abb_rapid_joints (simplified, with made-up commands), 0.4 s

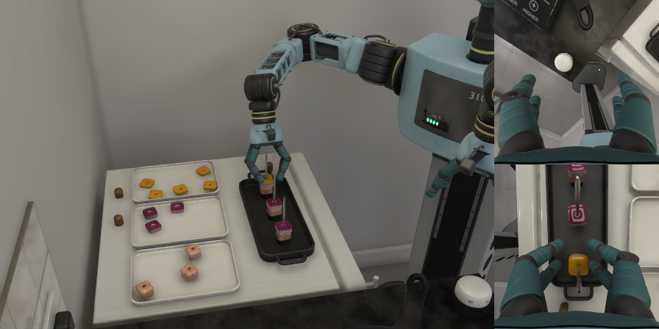R joints 110 105 -115 128 -84 69 -123, 371 -331 85, 23 33 -91, 82 -57 -1, 31, tips 19 -25 131, 19 23 131, -19 26 132, -19 -33 133. L joints 118 47 -89 109 -64 104 -25, 398 165 284, 0 0 -100, 0 -100 0, 112, tips 19 66 131, 19 -66 131, -19 -66 131, -19 66 131. Torso joints 683. Base. Camera 1164 385 837, -59 -59 -56, -70 71 -1
T_ROB_R: MoveAbsJ [110.3,104.5,-114.8,128.2,-84.1,68.8,-122.8], v10, fine, tool0;
T_ROB_R: g_MoveTo 31.3;
T_ROB_R: Set_thumb [18.6,-24.7,131.4];
T_ROB_R: Set_index [18.6,22.8,131.5];
T_ROB_R: Set_middle [-18.6,25.7,132.4];
T_ROB_R: Set_ring [-18.6,-32.6,133.1];
T_ROB_L: MoveAbsJ [118.2,47.3,-88.9,109.0,-64.2,104.0,-24.9], v10, fine, tool0;
T_ROB_L: g_MoveTo 111.7;
T_ROB_L: Set_thumb [18.6,66.1,131.0];
T_ROB_L: Set_index [18.6,-66.1,131.1];
T_ROB_L: Set_middle [-18.6,-66.1,131.1];
T_ROB_L: Set_ring [-18.6,66.1,131.0];
Set_torso [682.8];
Set_base [0.0,0.0,0.0];

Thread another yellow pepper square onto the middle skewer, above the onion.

T_ROB_R: MoveAbsJ [114.2,105.0,-104.8,129.9,-79.4,78.5,-112.8], v150, fine, tool0;
T_ROB_R: g_MoveTo 46.4;
T_ROB_R: Set_thumb [18.6,-31.5,131.1];
T_ROB_R: Set_index [18.6,31.2,131.2];
T_ROB_R: Set_middle [-18.6,32.7,131.3];
T_ROB_R: Set_ring [-18.6,-32.0,131.3];
T_ROB_L: MoveAbsJ [118.3,47.4,-88.8,109.3,-64.1,104.0,-24.7], v10, fine, tool0;
Set_base [0.2,0.0,0.0];
